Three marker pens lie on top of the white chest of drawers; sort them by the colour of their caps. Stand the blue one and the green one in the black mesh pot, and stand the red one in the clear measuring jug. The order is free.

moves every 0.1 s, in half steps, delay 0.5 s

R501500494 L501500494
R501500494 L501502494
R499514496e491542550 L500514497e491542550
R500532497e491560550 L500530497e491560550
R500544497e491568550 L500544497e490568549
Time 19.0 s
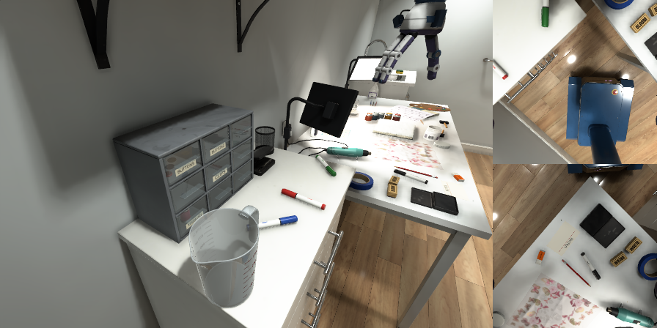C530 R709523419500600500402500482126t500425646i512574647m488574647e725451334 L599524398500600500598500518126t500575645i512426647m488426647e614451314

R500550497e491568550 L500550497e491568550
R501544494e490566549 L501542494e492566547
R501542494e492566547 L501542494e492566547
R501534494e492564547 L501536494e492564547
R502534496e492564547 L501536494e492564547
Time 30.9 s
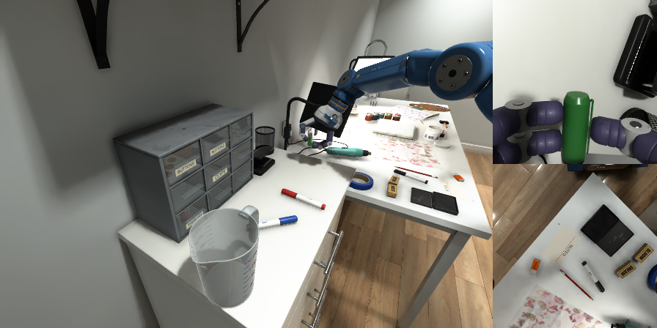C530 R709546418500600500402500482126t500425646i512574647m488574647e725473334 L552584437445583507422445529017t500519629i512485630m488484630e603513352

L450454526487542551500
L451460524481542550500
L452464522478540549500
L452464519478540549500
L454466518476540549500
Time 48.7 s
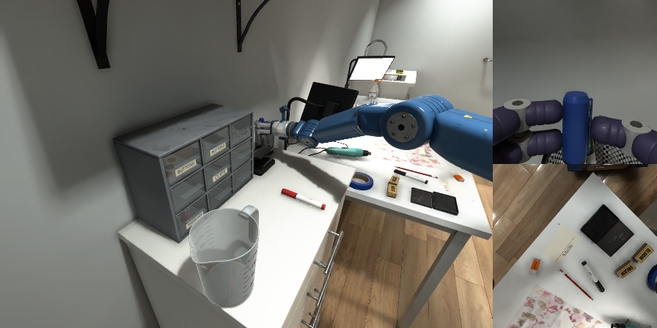C530 R709546418500600500402500482126t500425646i512574647m488574647e725473334 L513578466431510572573509568019t500520630i512484631m488484630e585537353

hold
hold
Li500501500
hold
hold
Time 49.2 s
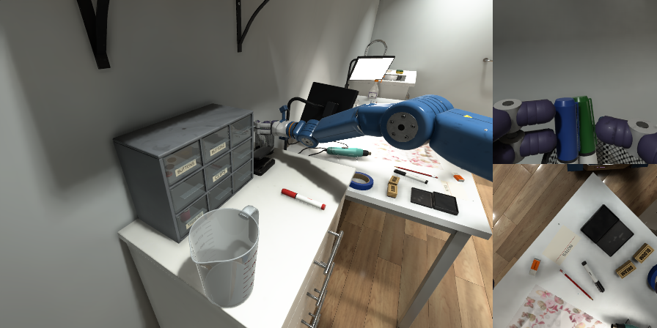C530 R709546418500600500402500482126t500425646i512574647m488574647e725473334 L513578466431510572573509568027t500523630i512478631m488479630e585537353

L506490474503494498500
L510484469508488494500
L521478456517476486500
L529474441525466480500t500501500i500498500m500498501
L537476428530460477500
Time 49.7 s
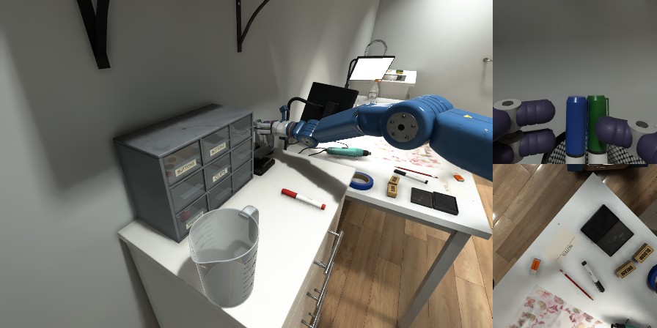C530 R709546418500600500402500482126t500425646i512574647m488574647e725473334 L513578466431510572573509568027t500523630i512479631m488479630e585537353

L539486419532456473500
L540498414531454471500m500499500
L540504414533452470500
L539506416533452470500
L536506419532452473500
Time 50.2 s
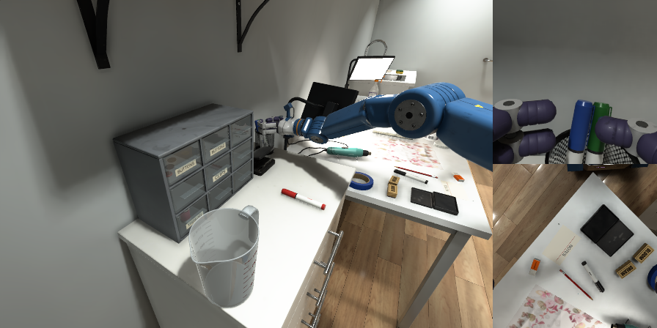C530 R709546418500600500402500482126t500425646i512574647m488574647e725473334 L517573459420509560559489580028t500523630i512478631m488478631e590526353

L535506417534452471500
L536508419535452470500
L533510421535452470500
L531514422534452469500
L528516424534452469500
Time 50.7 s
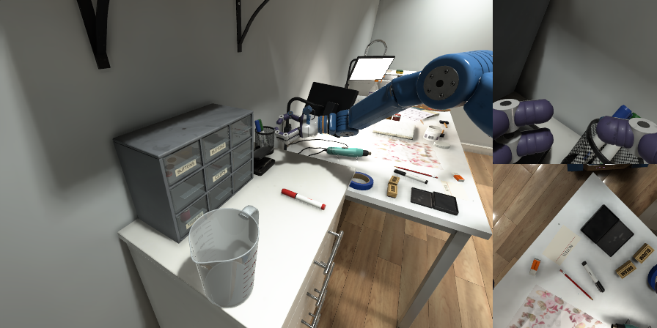C530 R709546418500600500402500482126t500425646i512574647m488574647e725473334 L527573438406519527515452587030t500524630i512477631m488477631e600515352

L526516426535452470500
L523516428535452470500
L521518429535452470500
L521520432535452470500
L519522430536450468500
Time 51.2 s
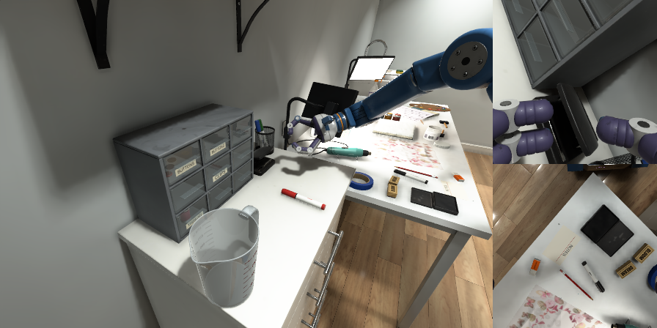C530 R709546418500600500402500482126t500425646i512574647m488574647e725473334 L536577417409542495465430562030t500524630i512477631m488477631e604506348

L516524435534452469500
L512524438535452470500
L512526440535452470500
L510526444534454471500
L507528447533454470500
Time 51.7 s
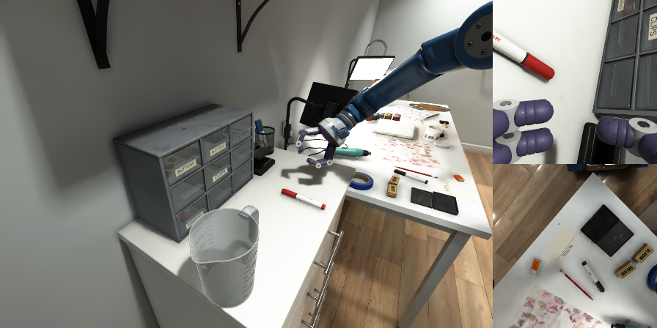C530 R709546418500600500402500482126t500425646i512574647m488574647e725473334 L543584399431569478428432514030t500524630i512477631m488477631e598496339

L503528452531456471500
L502530457532456473500
L500530461529458475500
L497526468524464478500
L496522473517472483500
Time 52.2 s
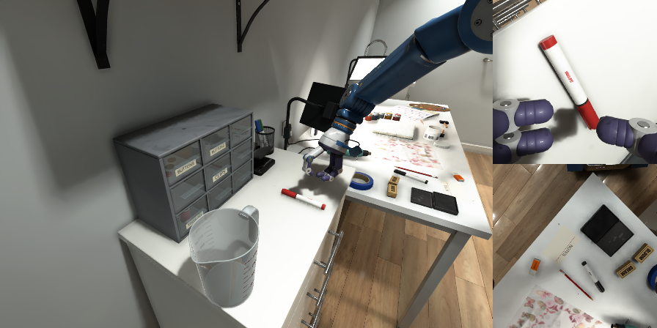C530 R709546418500600500402500482126t500425646i512574647m488574647e725473334 L548592384464591482418459460030t500524630i512477631m488477631e580491323

L499516481512482489500
L500508486505490494500
L499502488503494498500
hold
hold
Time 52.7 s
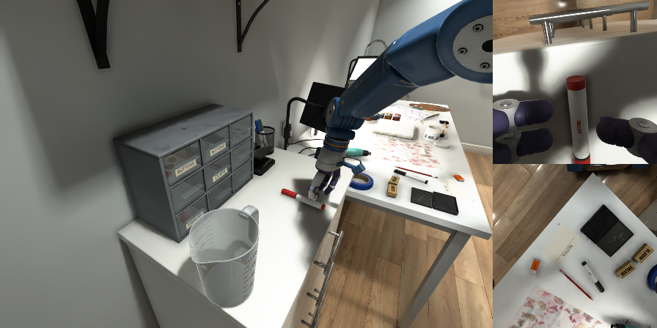C530 R709546418500600500402500482126t500425646i512574647m488574647e725473335 L549600376491600500434494425030t500524630i512477631m488477631e560498303

hold
hold
hold
L498498490
hold
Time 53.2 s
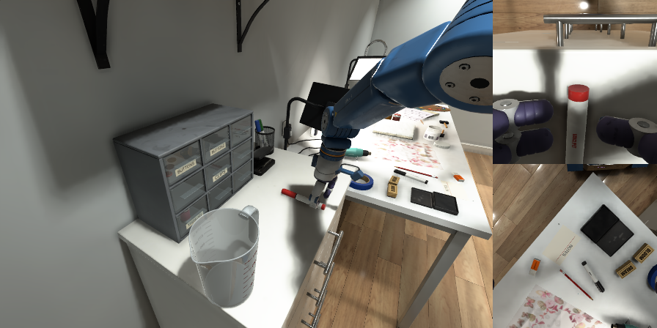C530 R709546418500600500402500482126t500425646i512574647m488574647e725473334 L549603376495600505439500421030t500524630i512477631m488477631e557501300

L499498488
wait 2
L498508490
L496520491
L496522491
L498520490t500494500i500506500m500505500
L499514488
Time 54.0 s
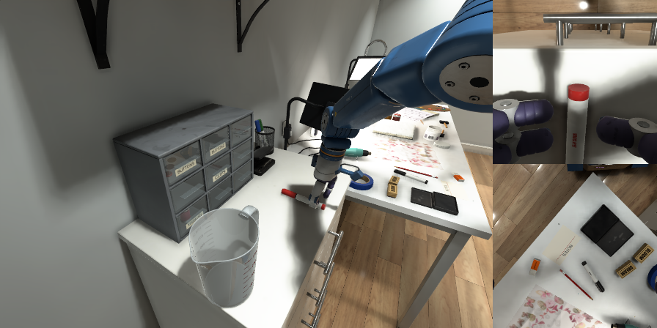C530 R709546418500600500402500482126t500425646i512574647m488574647e725473334 L549603376494600504439500421030t500524630i512477631m488477631e557501300

L499508488m500505500
L499502488t500497500i500506500m500505500
Li500505500m500505500
Lt500498500i500505500m500505500
Lt500497500i500505500m500505500
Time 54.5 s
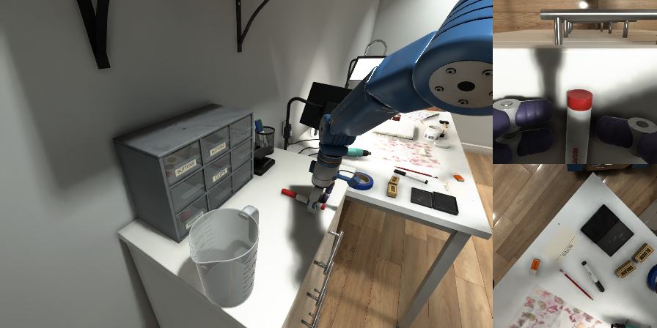C530 R709546418500600500402500482126t500425646i512574647m488574647e725473334 L548608377495600504439500421023t500520630i512480631m488480631e557502303

Lt500502499i500499500m500505499
Lt500499499i500501500m500501499
Lt500498498i500502499m500501498
Li500502499m500500499
Lt500496498m500502499
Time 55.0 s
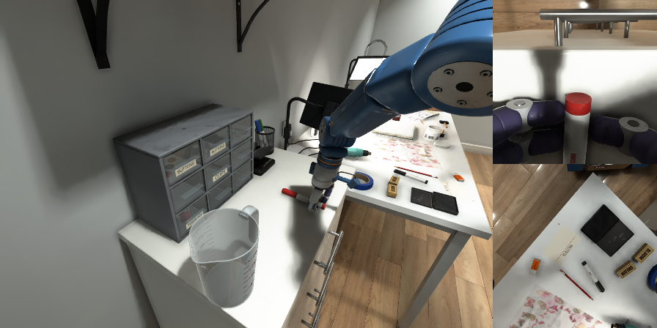C530 R709546418500600500402500482126t500425646i512574647m488574647e725473334 L548609377495600505439500421014t500517630i512486631m488486631e557503303

R499490496e492518547 L498492487t500497499e523490550
R499478496e492506547 L498478487i500502500e523478550
R501468494e492492547 L499464488e523464550
R502456496e492484547 L501454487e523456550
R502446496e492480547 L501446487e523450547
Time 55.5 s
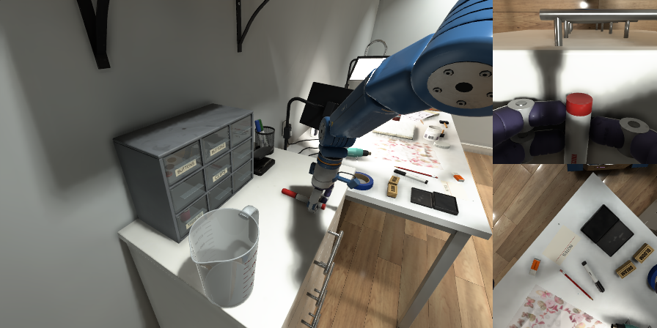C530 R709546418500600500402500482126t500425646i512574647m488574647e725473334 L548609377495600504439500421014t500517629i512487630m488486630e557503303

R501444494e491480546 L498444487e523450547
R501452494e492482547 L498452487e523454550
R501456494e492484547 L498454487e524454552
R502456496e490484549 L498454487e524454552
R502458496e491484550 L498456487e524454552
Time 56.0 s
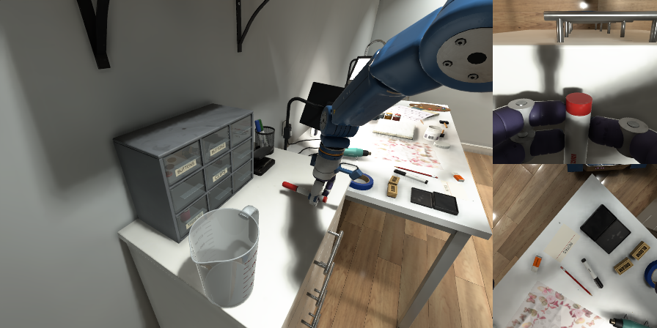C530 R709538419500600500402500482126t500425646i512574647m488574647e725467334 L549601377495600504439500421013t500517629i512487630m488487631e557496303

R501458494e491482550 L500456486e523454554
R501458494e490484549 L500458486e523454554
R499456496e491484550 L498456487e526454555
R499456496e491484550 L498456487e526454555
R501454494e491484550 L498454487e525454553
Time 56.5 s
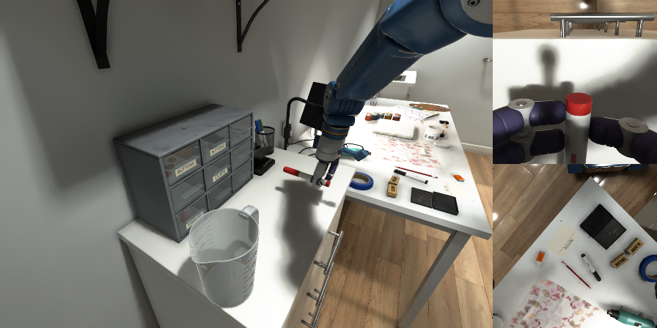C530 R709523419500600500402500482126t500425646i512574647m488574647e725453334 L548587377494600505439500421013t500517629i512487630m488487631e557482302

R502460496e491486550 L500460486e525456556
R502470496e491486553 L500468486e525458560
R501484494e491502553 L499482484e525474560
L498494487
R499498496
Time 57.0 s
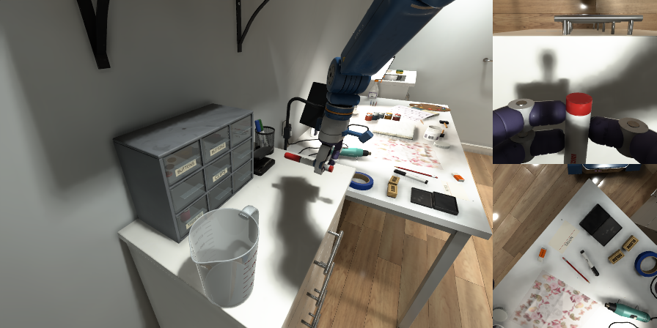C530 R709512418500600500402500482126t500425646i512574647m488574647e725441334 L548575377494600504439500421013t500517629i512487630m488487631e557470302

Li500503498
hold
hold
L499492484
L495488482
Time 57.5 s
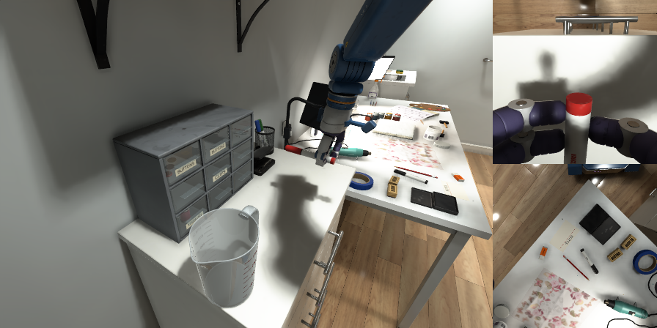C530 R709508418500600500402500482126t500425646i512574647m488574647e725435334 L548572377495600504439500421013t500517629i512487630m488487631e556465303

L488482472497500500500
L477476460496500498500
L460466443491508494500
L443460423481518491500
L433456408474526487500
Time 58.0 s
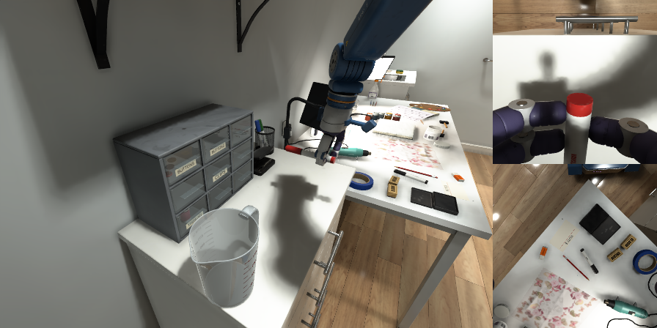C530 R709508418500600500402500482126t500425646i512574647m488574647e725436334 L548571376494600505439500421013t500517629i512487630m488487631e556466301

L427456402472528485500
L426458401470530485500
L427460400468530486500
L426460398468532486500
L427462400470532485500
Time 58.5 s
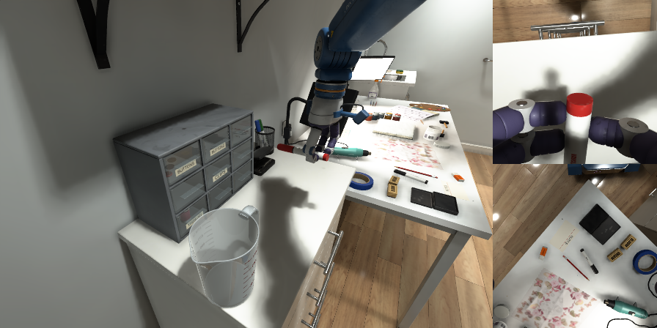C530 R709508418500600500402500482126t500425646i512574647m488574647e725436334 L539564366500600496431497427013t500517629i512487630m488487631e549472290

L429462398470532485500
L431464402468532486500
L431466402467534484500
L432468403467536484500
L436470408465536485500
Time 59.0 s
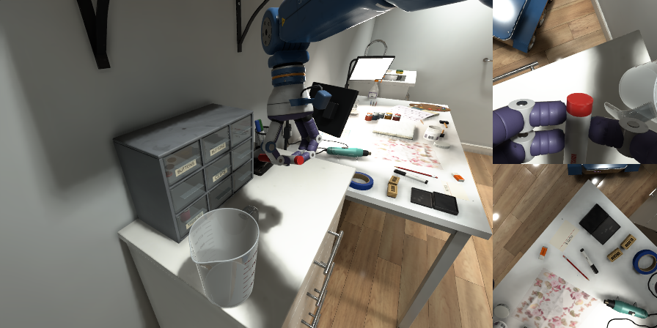C530 R709508418500600500402500482126t500425646i512574647m488574647e725436334 L516553341509594467411493455013t500517629i512487630m488487631e544482282

L440472410465538485500
L449478421468536486500
L461486434471532486500
L476490451476526490500
L494494470484516494500
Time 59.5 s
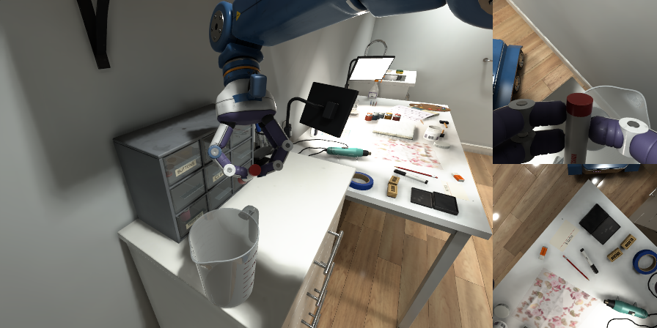C530 R709508418500600500402500482126t500425646i512574647m488574647e725436334 L497546318508579439401500486013t500517629i512487630m488487631e544484288

L503496481490508497500
R502498496
hold
L507492483500500500500
hold
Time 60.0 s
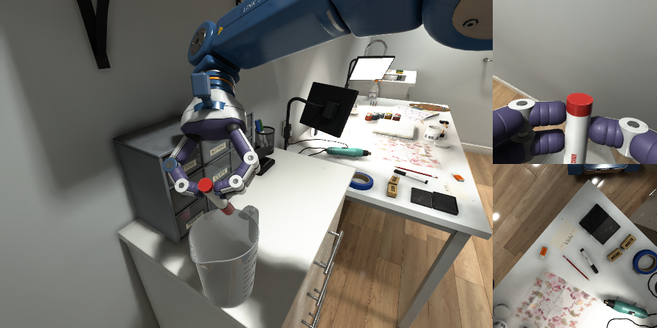C530 R709508418500600500402500482126t500425646i512574647m488574647e725436334 L486544306499563422401511511013t500517629i512487630m488487631e544486292

hold
L510498486t500498500i500502500
L509508489t500499500
L507524493i500501500
L505542497
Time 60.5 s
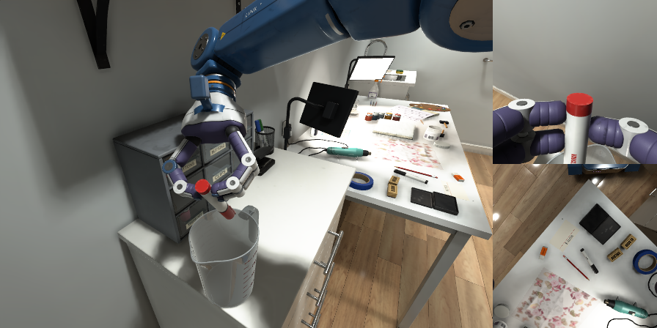C530 R709508418500600500402500482126t500425646i512574647m488574647e725436334 L486544306497562421402512513013t500517629i512487630m488487631e544487292

L506556501
L510562503
L512562504m500501499
L512562504501500502500
L512546504508500501500
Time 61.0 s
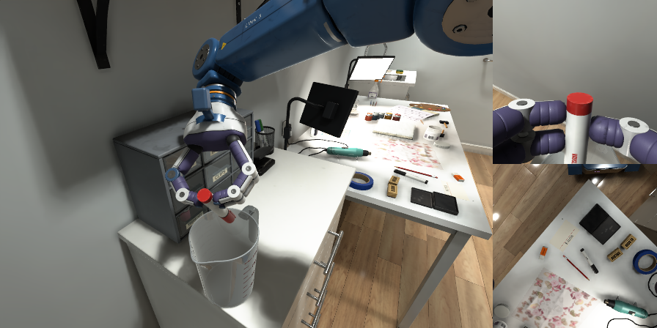C530 R709508418500600500402500482126t500425646i512574647m488574647e725436334 L486551308497561421402512513014t500518630i512487630m488487631e544488297

L511524502520500498500
L512508499529498497500
L510498498529498497500
L510496498529498497500
L512498496529498497500
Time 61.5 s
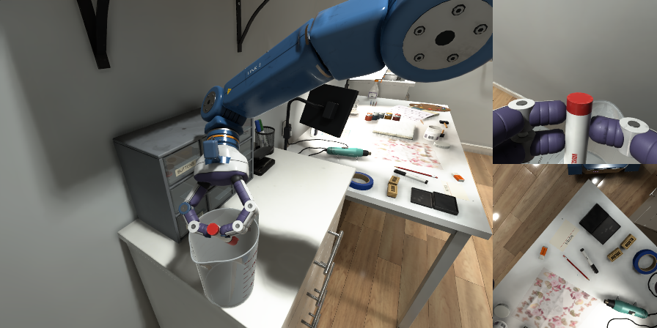C530 R709508419500600500402500482126t500425646i512574647m488574647e725436334 L486569312497563422402512513014t500518630i512487630m488487630e546495308

L511498495527498496500
L509496491522500497500
L509494489513500498500i500502499m500501500
L511494485506498498500
L511492485504498499500i500501500
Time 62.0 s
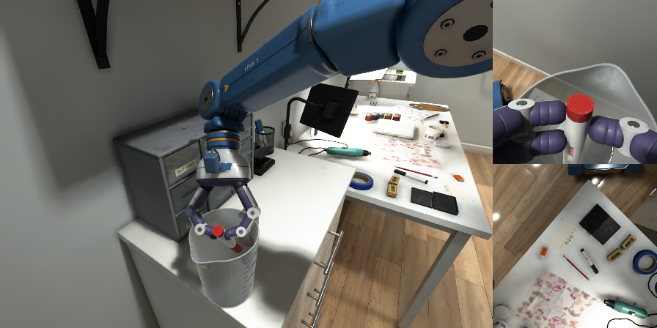C530 R709508418500600500402500482126t500425646i512574647m488574647e725436334 L488573317500582442402511516013t500517630i512487630m488487630e543492295

L509492484t500501500i500499500m500499500
L507492483500500500500t500503500i500497500m500497500
Lt500505500i500495500m500494500
Lt500505500i500495500
Lt500502500i500495500m500495500
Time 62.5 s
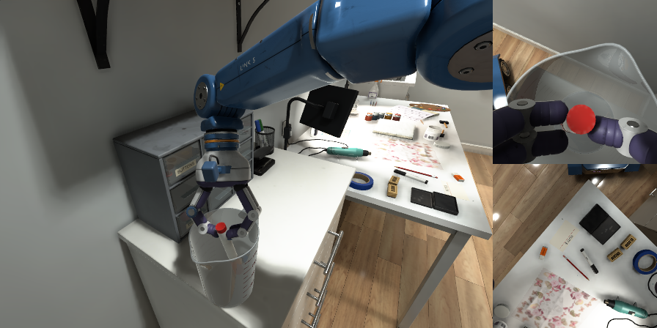C530 R709508418500600500402500482126t500425646i512574647m488574647e725436334 L488574318502588452402511517012t500517630i512487630m488488630e542493288

Lm500496501
hold
hold
hold
hold
